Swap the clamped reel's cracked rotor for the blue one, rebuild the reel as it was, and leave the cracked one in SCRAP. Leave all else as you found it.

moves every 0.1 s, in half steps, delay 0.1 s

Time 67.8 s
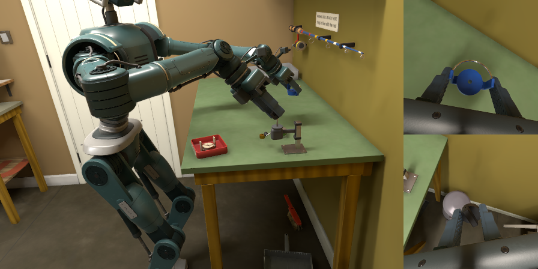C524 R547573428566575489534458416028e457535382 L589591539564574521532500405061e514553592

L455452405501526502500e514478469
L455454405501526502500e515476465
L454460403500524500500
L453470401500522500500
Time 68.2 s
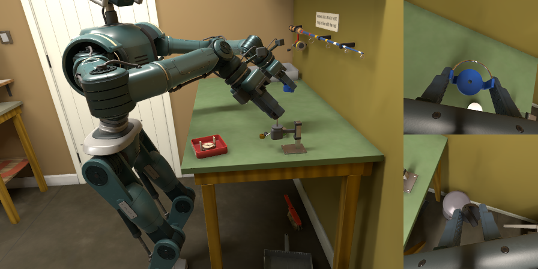C524 R547573428566575489534458416028e457535382 L579581519566574509513500401061e517549585

L450484398500522500500
L450494398498520501500
L449506400498516501500
L452510403500514500500
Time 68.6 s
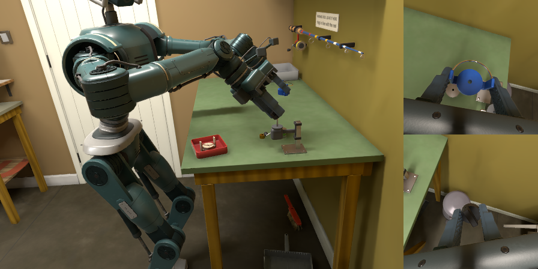C524 R547573428566575489534458416028e457535382 L569578498567574499499500400061e519548574

L458510418500512500500
L468508436500508500500
L477506456500504500500
L485504469
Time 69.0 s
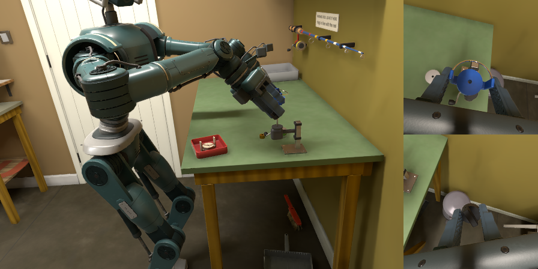C524 R547573428566575489534458416028e457535382 L561580482567574495492500400061e519549561

L493502483
hold
hold
hold
L500502500
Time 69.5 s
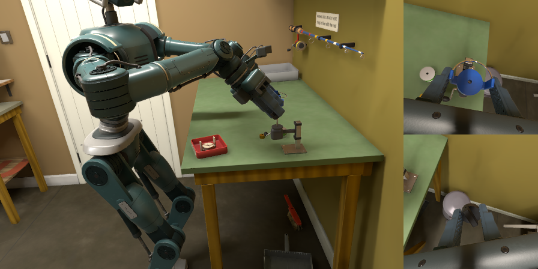C524 R547573428566575489534458416028e457535382 L559580479567574494491500400061e518549557

L498506501
L498510501
L500512500
L500512500
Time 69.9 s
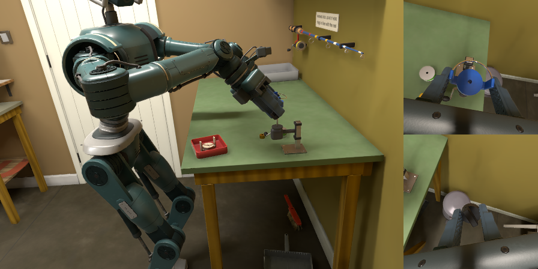C524 R547573428566575489534458416028e457535382 L559582479567574494491500400061e518549557

L500512500
L500510500
L500510500
L500508500
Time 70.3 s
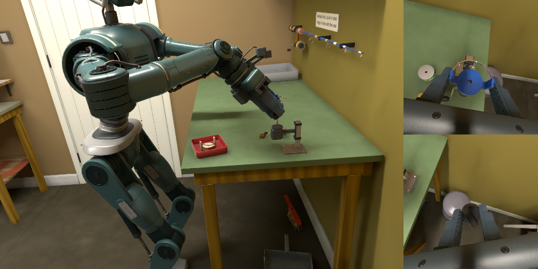C524 R547573428566575489534458416028e457535382 L559584479567574494491500400061e518551557

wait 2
L500500500
hold
L500508500
L500522500
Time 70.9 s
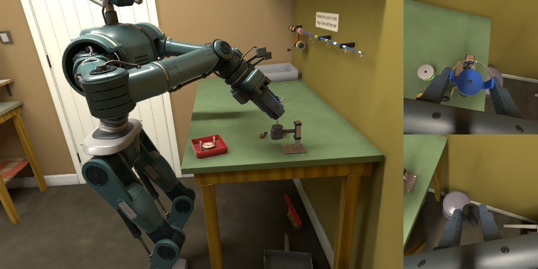C524 R547573428566575489534458416028e457535382 L559585479567574494491500400061e518551557

L501536502
L501542502
L500544500
L500542500
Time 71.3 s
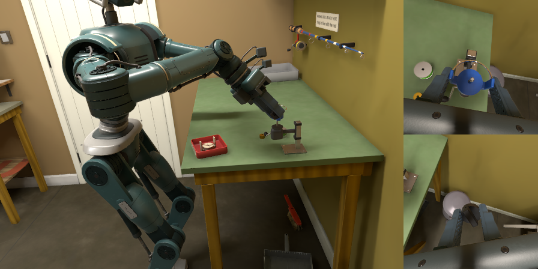C524 R547573428566575489534458416028e457535382 L559592479567574494491500400061e517554557

L500536500
L500524500
L500514500500500500514
L500506500
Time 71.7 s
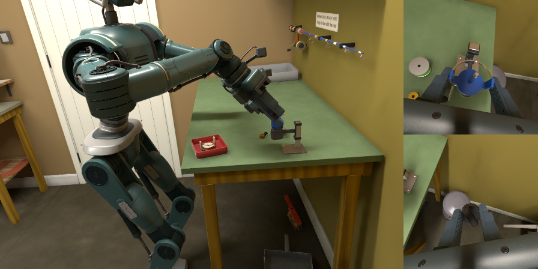C524 R547573428566575489534458416028e457535382 L559599479567574494491500400062e516558557

hold
hold
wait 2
L500480500
L500460500
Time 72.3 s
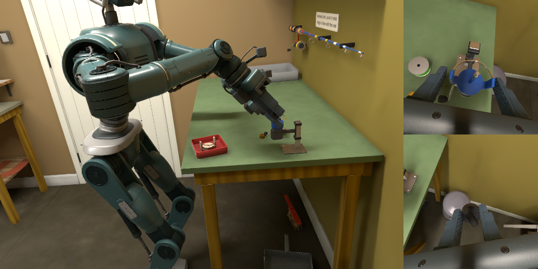C524 R547573428566575489534458416028e457535382 L559599479567574494491500400075e516558557

L500438500
L499430502
L497430505500502500500
L495442512500506500460
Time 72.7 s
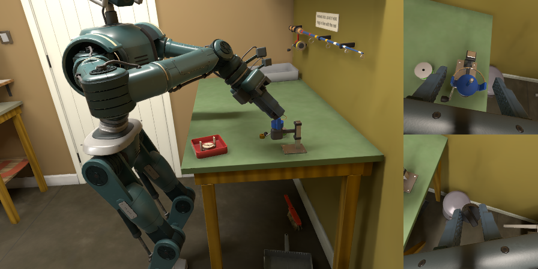C524 R547573428566575489534458416028e457535382 L559588480567574494491500400075e518553558

L488466530500516500460
L482486553500526500461
L474500570500532500500
L471506575500536500500
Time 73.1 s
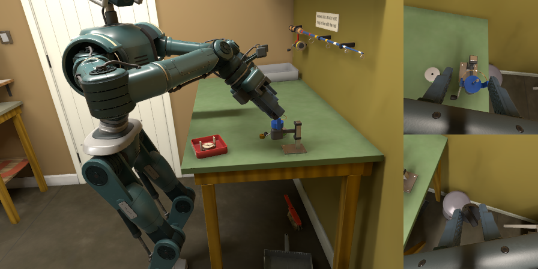C524 R547573428566575489534458416028e457535382 L557580486566574487480500402054e519550567

L467516576500538500500
L467528576500536500500e465504618
L470552571501534502500
L474572563501530502500
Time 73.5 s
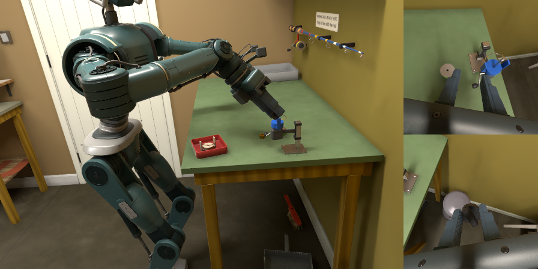C524 R547573428566575489534458416028e457535382 L550583501560574470456500410033e514551592

L481590545501522502500
L489598528500512500500
L495600512500506500500
L499592504e484536502
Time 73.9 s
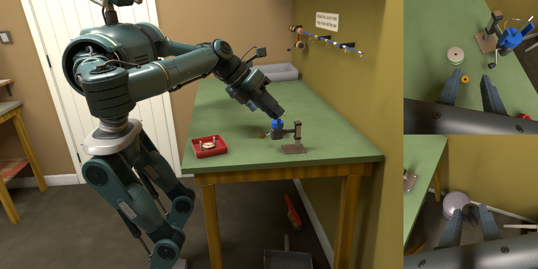C524 R547573428566575489534458416028e457535382 L546600511554574461442500419033e505558607

L500568500
L500546500
L500524500
hold
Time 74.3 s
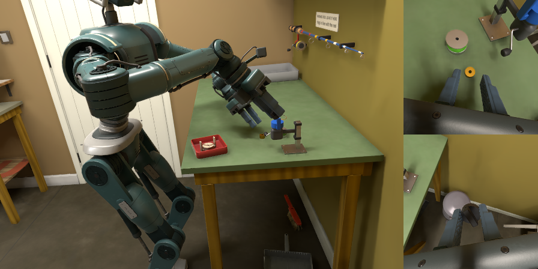C524 R547573428566575489534458416028e457535382 L546615512554574460441499419033e502564607

hold
hold
L509514493502500499495
L517528487
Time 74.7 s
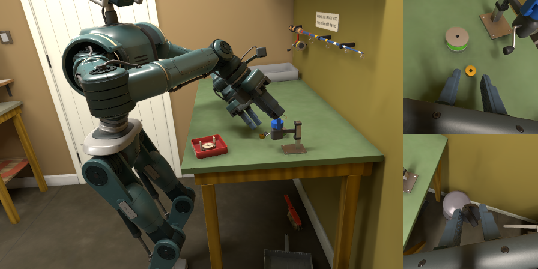C524 R547573428566575489534458416028e457535382 L546616512554574460441500419033e502565607

L520536482500500500500
L520534482
L517526487
L510518493
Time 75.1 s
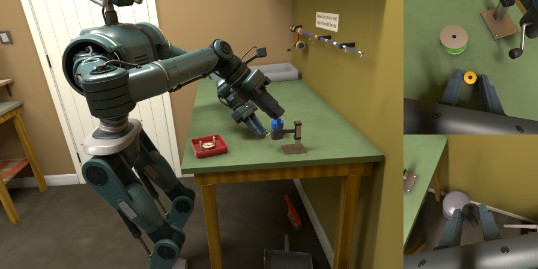C524 R547573428566575489534458416028e457535382 L550623508554574460441500419028e503568602

L505508496
hold
hold
L500498500500500500486
hold
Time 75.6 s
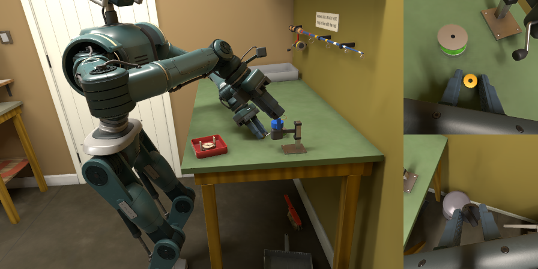C524 R547573428566575489534458416028e457535382 L551625508554574460441500419028e503569601

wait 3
L500500500500500500493
hold
hold
L500480500500496500500
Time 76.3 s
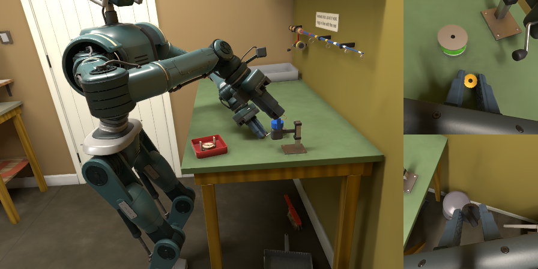C524 R547573428566575489534458416028e457535382 L551625508554574460441500419020e503569601

L501456502500492500500e511480501
L501426502500488500500e517468501
L501406502500484500500e518464499
L501392502500482500500e521460492
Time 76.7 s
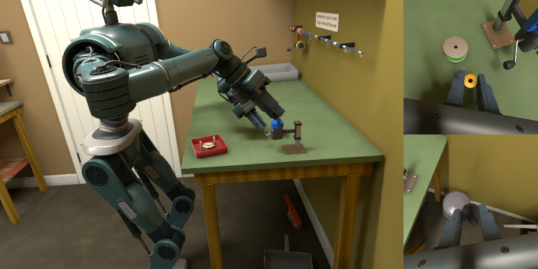C524 R547573428566575489534458416028e457535382 L551614508556574464446500416020e505566601

L502390501500482500500
L503390495500480500500
L506396484500476500500
L511414459500472500500
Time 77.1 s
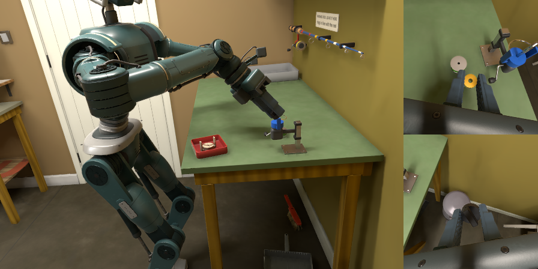C524 R547573428566575489534457416028e457535382 L552591508561574472459500409020e509558598

L518442437500468500500
L522472417500468500500e534482376
L524492406500470500500e523486367
L520504417500476500500
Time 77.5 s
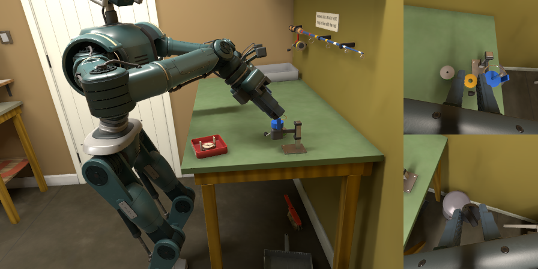C524 R547573428566575489534457416028e457535382 L556581494565575487480500402020e517553578

L515508436499482498500
L512506455
L507504467500498500500
L503502482500500500500
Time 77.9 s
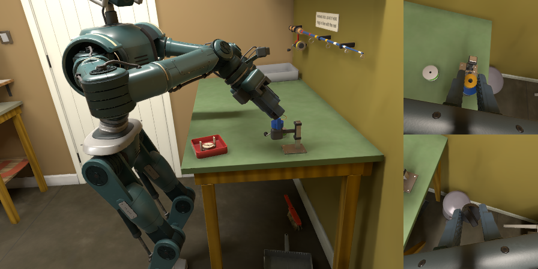C524 R547573428566575489534458416028e457535382 L559582481567574494491500400020e518552559

L500502494
hold
hold
L500502500
L502506501
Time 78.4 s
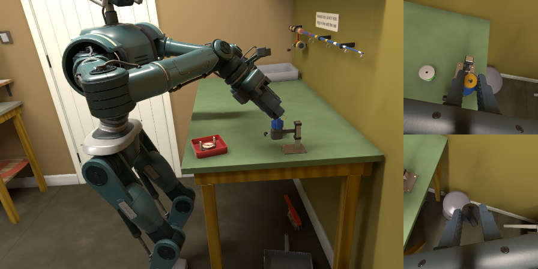C524 R547573428566575489534458416028e457535382 L559582479567574494491500400020e518551557

L502510501
L502510499
L499510498
L499510498
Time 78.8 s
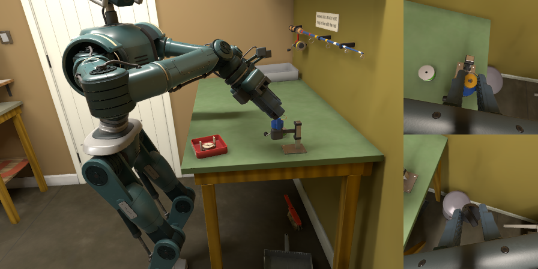C524 R547573428566575489534458416028e457535382 L559584479567574494491500400020e518552557

L500510500
L500508500
L501508502
L500510500
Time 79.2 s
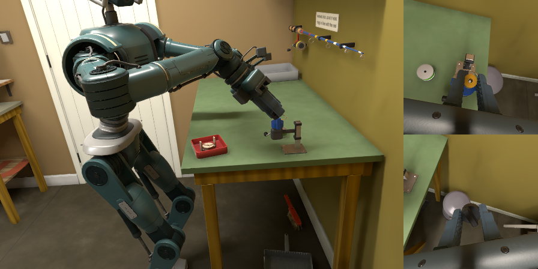C524 R547573428566575489534458416028e457535382 L559586479567574494491500400020e517553557

L500508500
hold
hold
L500516500
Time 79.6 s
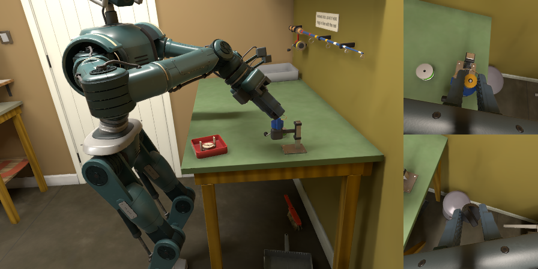C524 R547573428566575489534458416028e457535382 L559587479567574494491500400020e517554557

L500530500
L500540500e499506502
L501540502e501496504
L501530502e501496504
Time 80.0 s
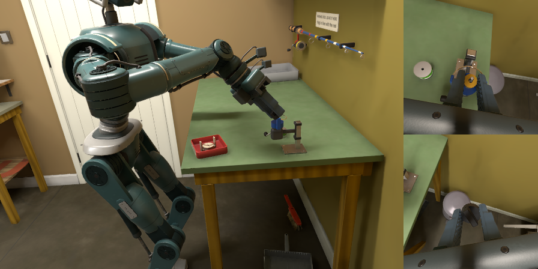C524 R547573428566575489534458416028e457535382 L559593479567574494491500400020e517555557

L500520500500500500510
L500510500500500500508
hold
hold
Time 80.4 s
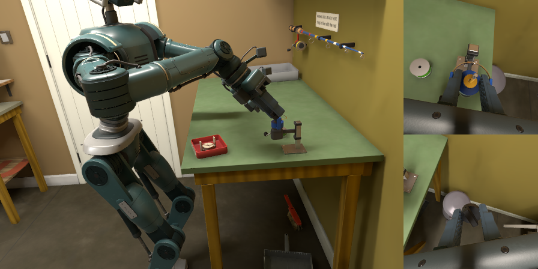C524 R547573428566575489534458416028e457535382 L559597479567574494491500400028e517555558

hold
hold
L500482500
L500460500
L500436500
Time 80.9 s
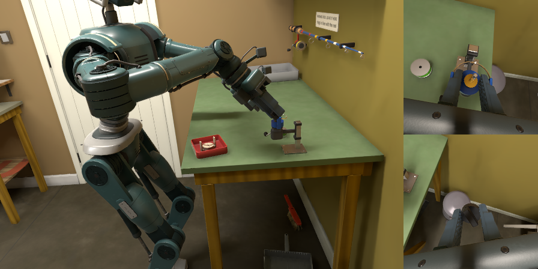C524 R547573428566575489534458416028e457535382 L559595479567574494491500400028e517555558

L501428502
L501436510500504500500
L504454522500510500534
L507478546500520500500
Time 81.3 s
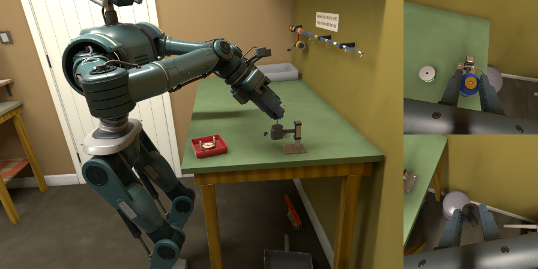C524 R547573428566575489534458416028e457535382 L559582481567574493489500401028e519549559

L510494566500530500500
L510510580501534502500
L511520584501536502500
L511538582500536500500
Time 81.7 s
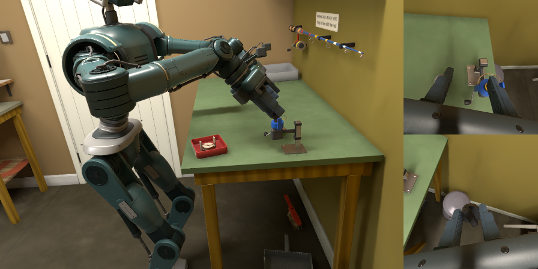C524 R547573428566575489534458416028e457535382 L561581495563575479468500405060e518548577

L509556576500534500500
L507578560500526500500
L506592542500518500500e468530550
L502600522500510500500e479532522
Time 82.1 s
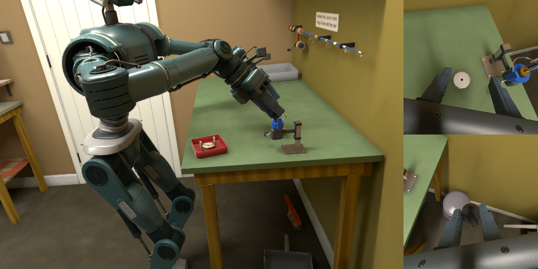C524 R547573428566575489534458416028e457535382 L563594509557574465448500414061e511553599

L501594510
L501574502500502500500
L500548500
L500522500
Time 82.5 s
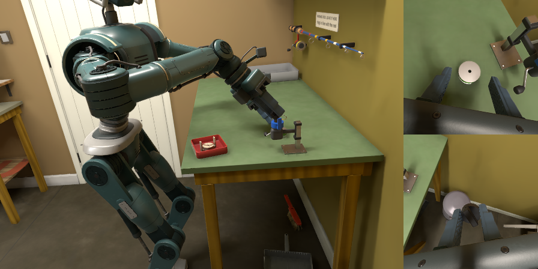C524 R547573428566575489534458416028e457535382 L563611511556574463445500416061e507560601

L500508500
hold
hold
L509514493500500500496
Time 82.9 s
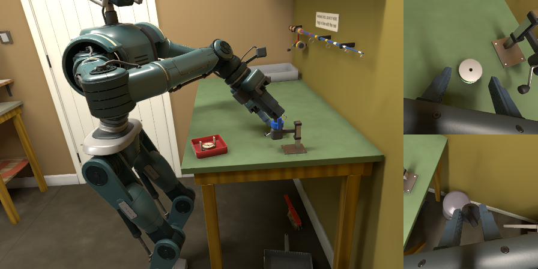C524 R547573428566575489534458416028e457535382 L563613511556574463445500416061e507561601

L517528487
L522536483
L523532487
L516524489
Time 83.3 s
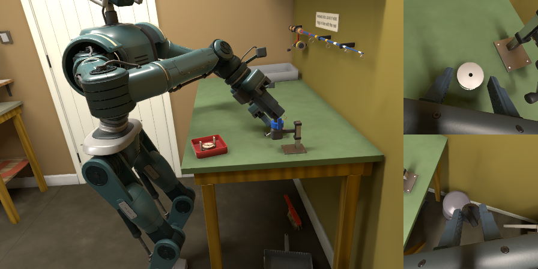C524 R547573428566575489534458416028e457535382 L567619508556574463445500416057e508563598

L509518493
hold
L502502499
hold
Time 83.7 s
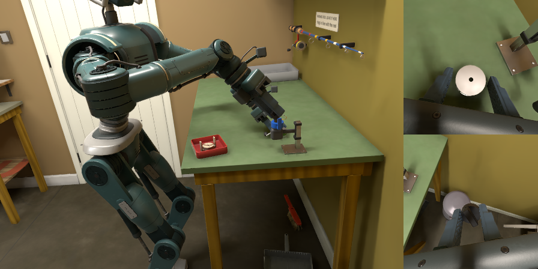C524 R547573428566575489534458416028e457535382 L568622507556574463445500416057e508565595

L502500499500500500482
hold
L500500500
hold
hold
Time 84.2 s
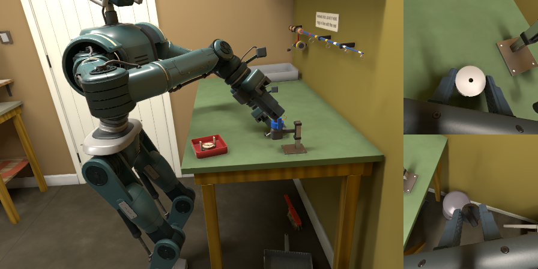C524 R547573428566575489534458416028e457535382 L569622507556574463445500416044e508565595

L500500500500500500493
L500500500500500500504
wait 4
L500478500500496500500
L501454502500492500500
L501426502500488500500e512466505
